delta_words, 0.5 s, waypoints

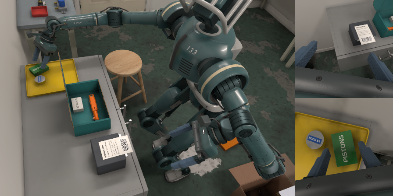R -447 854 917, -37 84 -40, -73 0 68, 61. L 154 649 364, -77 64 -6, 5 15 99, 110. Base. Camera 906, 8 76 65, 99 -11 0

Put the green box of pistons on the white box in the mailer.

R left 2 down 29 near 3 tipaway 0 close 5 L right 0 B500500500
